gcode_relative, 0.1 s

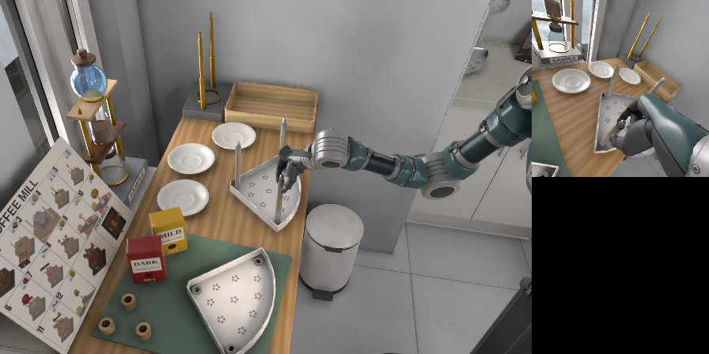R 555 -251 165, 23 10 -97, 38 -92 0, 11, tips 16 28 124, 15 65 125, 7 43 69, -10 41 60, -22 39 55. Base. Camera 603 607 993, 0 -73 -69, -100 -4 5

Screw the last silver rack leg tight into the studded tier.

G91 G1 X0.4 Y-0.2 Z-0.2 A0.3 B0.1 C11.2 S11.7
M100 (middle) 0.0 0.3 1.1
M100 (ring) 0.0 0.4 2.2
M100 (little) -0.1 0.1 1.1
